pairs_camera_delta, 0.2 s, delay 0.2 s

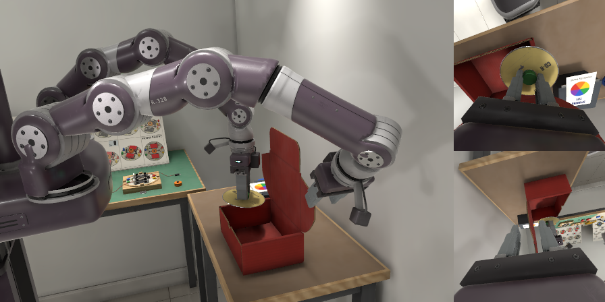R 195 95 750, -14 48 86, -97 12 -23, 40. L 46 114 1017, 5 95 31, 22 -32 92, 28. Base. Camera 543, -7 -95 -30

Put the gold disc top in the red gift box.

R: position x=+0 y=+0 z=+0 | L: position x=+34 y=+58 z=-43 rotation rx=-0.6 ry=+3.3 rz=+0.2 grip=-19 | base forward=+0 left=+0 turn_left=+0.0
